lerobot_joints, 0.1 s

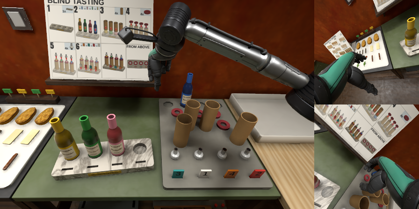R joints 88 53 -67 109 58 -89 61, 542 -199 276, 0 1 -100, 98 -18 0, 44, tips 15 17 124, 23 76 126, 6 76 126, -10 41 65, -22 40 59. L joints 79 99 -66 126 78 -62 32, 431 369 242, 0 0 -100, -100 0 0, 96, tips 15 12 123, 21 -106 124, 4 -106 125, -13 -107 122, -28 -104 102. Torso joints 271. Base. Head -22 33. Camera 125 -33 537, 72 -31 -62, -37 -93 4
{"right_j1.pos": 87.6, "right_j2.pos": 53.2, "right_j3.pos": -67.2, "right_j4.pos": 109.3, "right_j5.pos": 58.1, "right_j6.pos": -89.4, "right_j7.pos": 60.7, "right_grip.pos": 46, "right_thumb_x.pos": 14.7, "right_thumb_y.pos": 16.9, "right_thumb_z.pos": 124.5, "right_index_x.pos": 23.4, "right_index_y.pos": 76.4, "right_index_z.pos": 125.7, "right_middle_x.pos": 5.9, "right_middle_y.pos": 76.2, "right_middle_z.pos": 125.6, "right_ring_x.pos": -10.0, "right_ring_y.pos": 41.0, "right_ring_z.pos": 65.0, "right_little_x.pos": -21.9, "right_little_y.pos": 39.5, "right_little_z.pos": 59.1, "left_j1.pos": 78.7, "left_j2.pos": 98.7, "left_j3.pos": -65.9, "left_j4.pos": 126.3, "left_j5.pos": 77.7, "left_j6.pos": -62.2, "left_j7.pos": 32.3, "left_grip.pos": 100, "left_thumb_x.pos": 15.1, "left_thumb_y.pos": 12.0, "left_thumb_z.pos": 123.1, "left_index_x.pos": 21.1, "left_index_y.pos": -105.7, "left_index_z.pos": 124.2, "left_middle_x.pos": 4.0, "left_middle_y.pos": -106.2, "left_middle_z.pos": 125.3, "left_ring_x.pos": -12.5, "left_ring_y.pos": -106.9, "left_ring_z.pos": 121.5, "left_little_x.pos": -28.1, "left_little_y.pos": -104.4, "left_little_z.pos": 102.2, "t1.pos": 271.0, "forward.pos": 0.0, "left.pos": 0.0, "turn_left.pos": 0.0, "pan.pos": -21.6, "tilt.pos": 33.2}

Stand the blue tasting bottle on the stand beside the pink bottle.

{"right_j1.pos": 87.0, "right_j2.pos": 56.5, "right_j3.pos": -65.4, "right_j4.pos": 104.1, "right_j5.pos": 59.2, "right_j6.pos": -86.5, "right_j7.pos": 55.0, "right_grip.pos": 46, "right_thumb_x.pos": 14.8, "right_thumb_y.pos": 17.0, "right_thumb_z.pos": 124.5, "right_index_x.pos": 23.4, "right_index_y.pos": 76.3, "right_index_z.pos": 125.8, "right_middle_x.pos": 5.9, "right_middle_y.pos": 76.3, "right_middle_z.pos": 125.5, "right_ring_x.pos": -10.0, "right_ring_y.pos": 41.0, "right_ring_z.pos": 65.1, "right_little_x.pos": -20.9, "right_little_y.pos": 39.5, "right_little_z.pos": 59.8, "left_j1.pos": 78.7, "left_j2.pos": 98.7, "left_j3.pos": -65.8, "left_j4.pos": 126.3, "left_j5.pos": 77.7, "left_j6.pos": -62.3, "left_j7.pos": 32.3, "left_grip.pos": 100, "left_thumb_x.pos": 15.0, "left_thumb_y.pos": 12.0, "left_thumb_z.pos": 123.1, "left_index_x.pos": 21.1, "left_index_y.pos": -105.7, "left_index_z.pos": 124.2, "left_middle_x.pos": 4.0, "left_middle_y.pos": -106.2, "left_middle_z.pos": 125.3, "left_ring_x.pos": -12.5, "left_ring_y.pos": -106.9, "left_ring_z.pos": 121.5, "left_little_x.pos": -28.1, "left_little_y.pos": -104.4, "left_little_z.pos": 102.2, "t1.pos": 270.9, "forward.pos": 0.1, "left.pos": 0.0, "turn_left.pos": 0.0, "pan.pos": -21.4, "tilt.pos": 33.1}
